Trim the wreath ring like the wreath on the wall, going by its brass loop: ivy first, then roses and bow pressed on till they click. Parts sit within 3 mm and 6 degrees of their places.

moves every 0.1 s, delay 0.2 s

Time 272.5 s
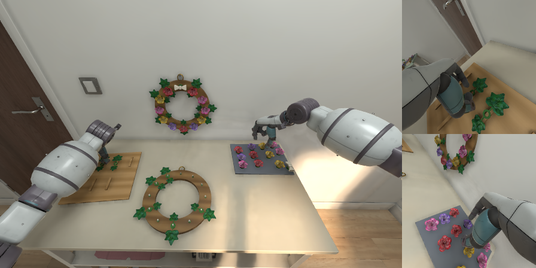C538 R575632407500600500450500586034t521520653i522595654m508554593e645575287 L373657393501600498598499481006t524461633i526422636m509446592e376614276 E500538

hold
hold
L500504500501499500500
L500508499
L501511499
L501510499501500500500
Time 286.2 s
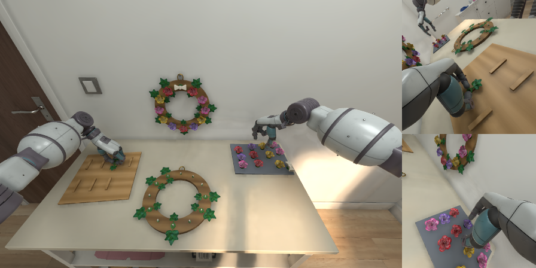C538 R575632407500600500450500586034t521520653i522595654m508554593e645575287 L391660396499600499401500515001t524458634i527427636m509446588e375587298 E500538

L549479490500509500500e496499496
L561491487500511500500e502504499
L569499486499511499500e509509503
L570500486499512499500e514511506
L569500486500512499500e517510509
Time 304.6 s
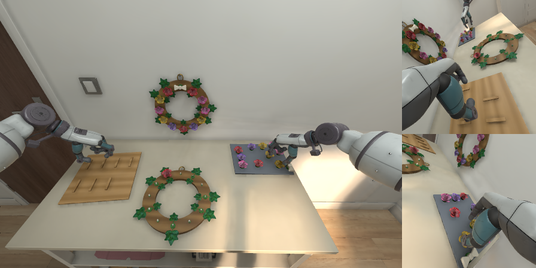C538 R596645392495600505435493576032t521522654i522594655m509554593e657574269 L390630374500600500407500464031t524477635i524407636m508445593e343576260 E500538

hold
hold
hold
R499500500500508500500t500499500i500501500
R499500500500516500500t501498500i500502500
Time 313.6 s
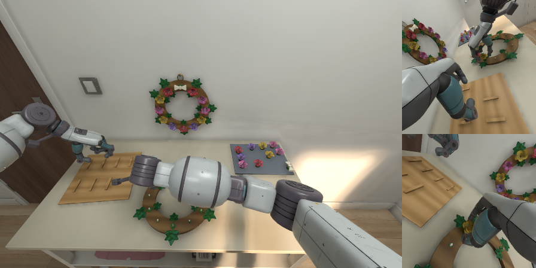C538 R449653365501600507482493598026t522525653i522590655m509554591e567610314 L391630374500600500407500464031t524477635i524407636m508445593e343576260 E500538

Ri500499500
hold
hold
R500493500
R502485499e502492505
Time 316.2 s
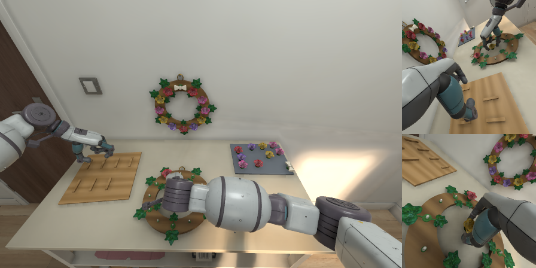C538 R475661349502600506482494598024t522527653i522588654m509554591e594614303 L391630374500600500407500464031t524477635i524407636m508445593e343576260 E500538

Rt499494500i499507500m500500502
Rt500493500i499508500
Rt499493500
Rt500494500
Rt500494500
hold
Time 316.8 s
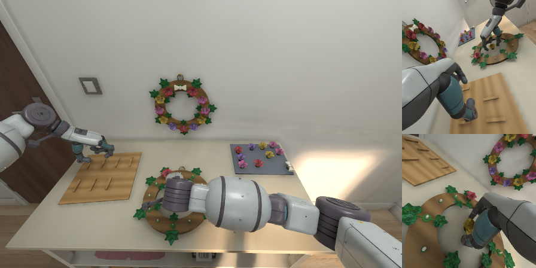C538 R475661350502600506482494598033t521522653i521596654m509554593e594614303 L391630374500600499407500464031t524477635i524407636m508445593e343576260 E500538

R500498500t500496501
R500493500
R500486500t500499500
R500481500t500503500
R500480500e500491508
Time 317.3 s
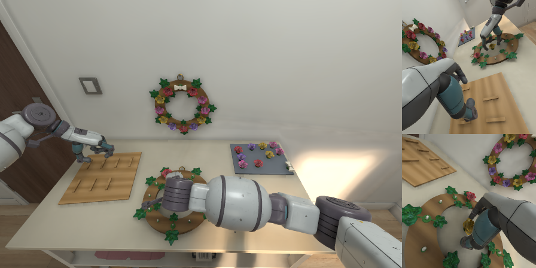C538 R475659349502600507482494598039t521516654i521596654m509554593e594614303 L391630374500600499407500464031t524477635i524407636m508445593e343576260 E500538

R500483500
R500488501
R500495500
hold
hold
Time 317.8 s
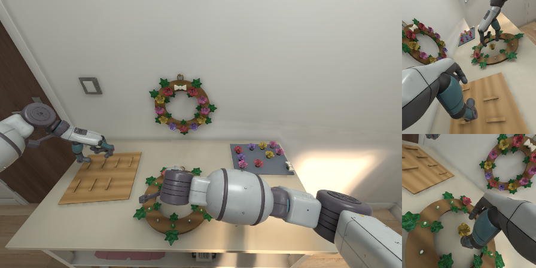C538 R475651350502600507482494598036t521519653i521596654m509554593e594611306 L391630374500600499407500464031t524477635i524407636m508445593e343576260 E500538

hold
R500493500
R500485500
R500480500
R500482500
R500488500
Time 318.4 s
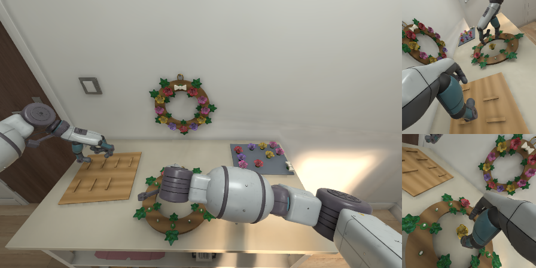C538 R475647349502600507482494598035t521519653i521596654m509554593e593610306 L391630374500600500407500464031t524477635i524407636m508445593e343576260 E500538

hold
R500500500
hold
hold
R500502500500493500500e509494501
R500504500500486501500
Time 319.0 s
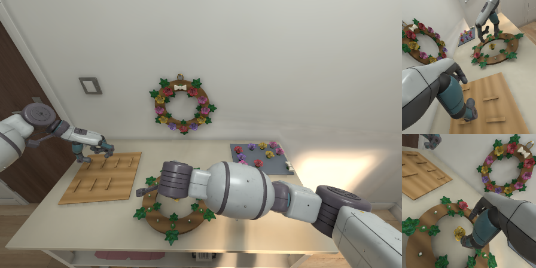C538 R475643349502600507482494598035t521519653i521596654m509554593e593608308 L391630374500600499407500464031t524477635i524407636m508445593e343576260 E500538

R501506501499478501500
R502509501499472501500e531484495
R502509501500469502500e532479496
R502509501499470502500
R501507501499474502500
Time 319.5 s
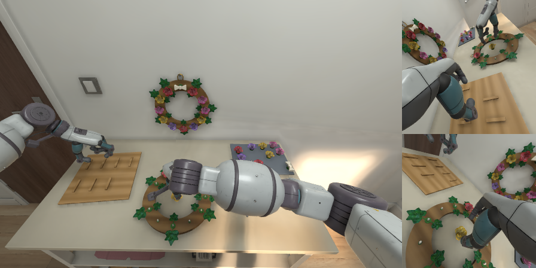C538 R475645350500600506456495590035t521519653i521596654m509554593e601604307 L391630374500600500407500464031t524477635i524407636m508445593e343576260 E500538

R501505501499480502500
R500503501499489502500
hold
hold
hold
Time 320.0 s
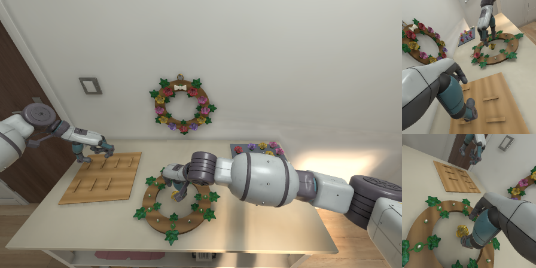C538 R475649350496600504425494566035t521519653i521596654m509554593e610596307 L391630374500600499407500464031t524477635i524407636m508445593e343576260 E500538

R500505499
R500511498500499500500
R500518498
R500521499
R500520500e500506496
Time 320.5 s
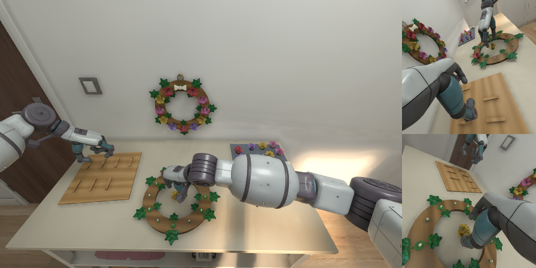C538 R475652349495600504424494565035t521519653i521596654m509554593e610597306 L391630374500600499407500464031t524477635i524407636m508445593e343576260 E500538

R501515500
R500506501
R500503499
R500500500
hold
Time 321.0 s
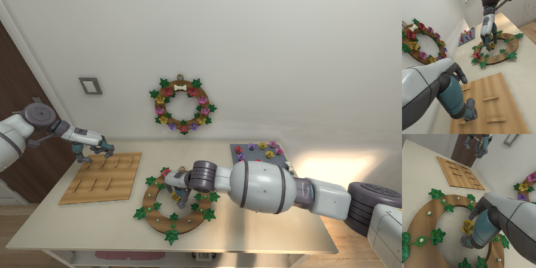C538 R475659349495600504424494565035t521519653i521596654m509554593e610600305 L391630375500600499407500464031t524477635i524407636m508445593e343576260 E500538

hold
Rt500503500i500497500
Rt500507500i500493500
Rt500510500i501490500
Rt500502500i500497500
Rm500500499
hold
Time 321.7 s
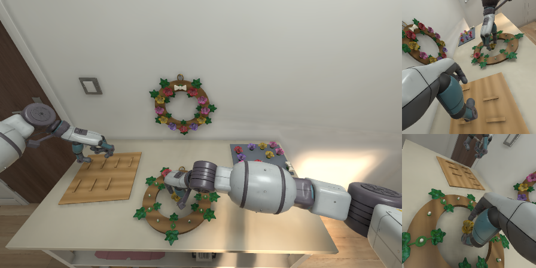C538 R475659349495600504424494565027t521525654i522590655m509554593e610600305 L391630375500600500407500464031t524477635i524407636m508445593e343576260 E500538

Rt500502500i500499500m500500498
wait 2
Ri500498500
hold
R500499500
R500493500
R499483501
R495468504
R487458508500499500500e490481519
R469463518e472482527
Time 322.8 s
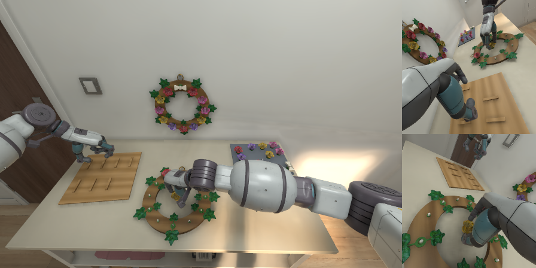C538 R475656350495600504424494565027t521525654i522590655m509554590e610599305 L391630374500600499407500464031t524477635i524407636m508445593e343576260 E500538

R453477529500499500500e454488531
R446493532500499500500
R452504529500499500500
R469512519
R486513510
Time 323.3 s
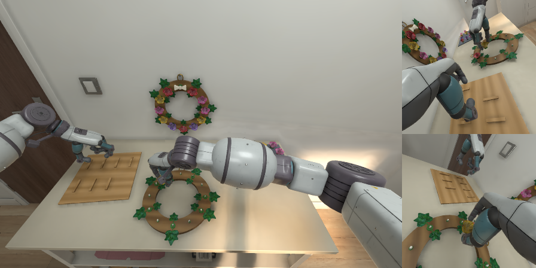C538 R459642360495600503424494564027t521525654i522590655m509554590e594592317 L391630374500600499407499464031t524477635i524407636m508445593e343576260 E500538

R497511502t500502500i500498500
hold
R500501500t500502499
hold
hold
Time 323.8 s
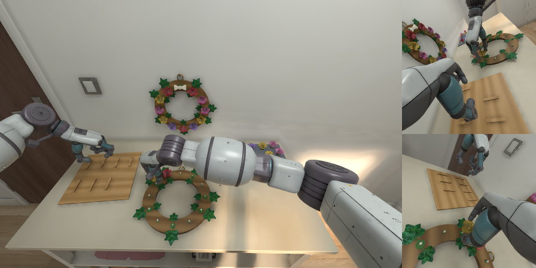C538 R450646364495600503423494564026t521525654i522590655m509554590e585595319 L390630374500600500407500464031t524477635i524407636m508445593e343576260 E500538

R501507500t500502500
R501512500
R501515500
R500511500
hold
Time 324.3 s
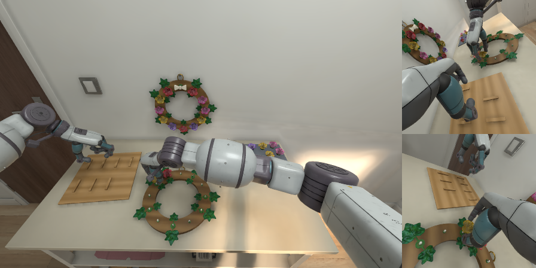C538 R450649365495600504423494564027t521525653i522590655m509554590e585596318 L390630374500600500407500464031t524477635i524407636m508445593e343576260 E500538

hold
R500500500
hold
L500500500
hold
R500501501e501497501
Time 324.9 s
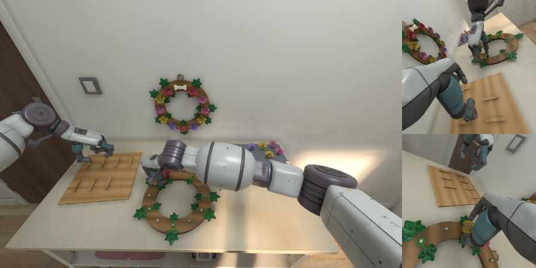C538 R450652365495600504423494564027t521525653i522590655m509554590e585598317 L391630374500600500407500464031t524477635i524407636m508445593e343576260 E500538

R500502502501500501500
R499503502
R499504501
R500503500
hold
R500501500
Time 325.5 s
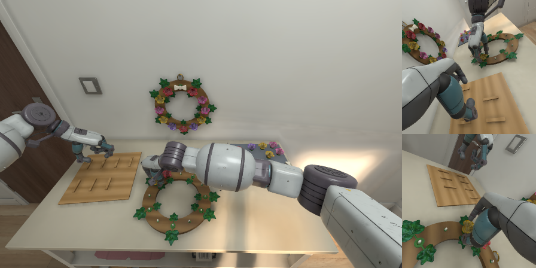C538 R450653365494600505423492564027t521525653i522590655m509554590e585598317 L390630374500600499407500464031t524477635i524407636m508445593e343576260 E500538

hold
hold
hold
Rt500501500i500499500
Rt499500500i500499500
Rt500499500i500501500
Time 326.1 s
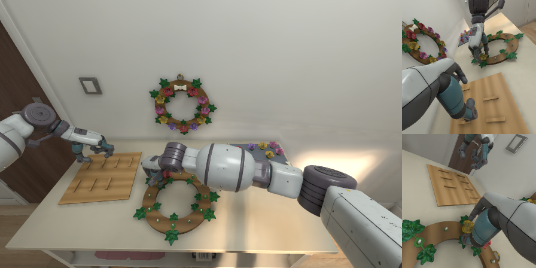C538 R450654365494600505423492564027t521525653i522590655m509554590e585598317 L391630374500600500407500464031t524477635i524407636m508445593e343576260 E500538

hold
Rt500499500i500502500
Rt500498500
Rt500496500i499504500
Rt500497500m500500501
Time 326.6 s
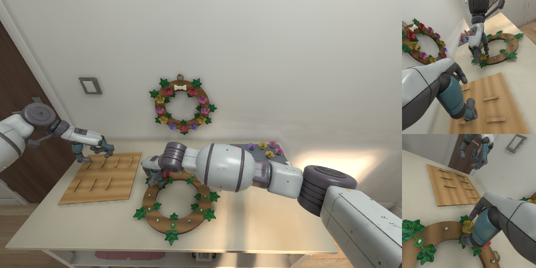C538 R450654365494600505423492564029t521524654i522592655m509554590e585598317 L390630374500600500407500464031t524477635i524407636m508445593e343576260 E500538

Rm500500502
Rt501500500
R501496500i500499500
R501489500
R510482503500499500500
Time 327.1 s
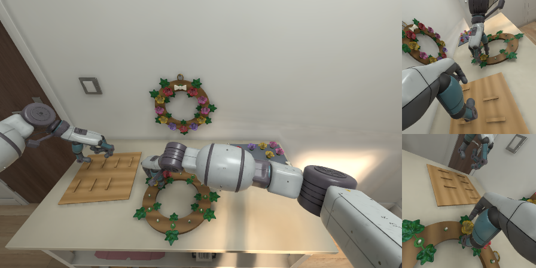C538 R450654365494600505423492564033t521521653i521595655m509554592e585598317 L390630374500600500407500464031t524477635i524407636m508445593e343576260 E500538

R524478506500498500500
R543481511500497500500e538479497
R558489515499496500500e549478491
R567497518499495500500e553479486
R569501519499495500500e552481482
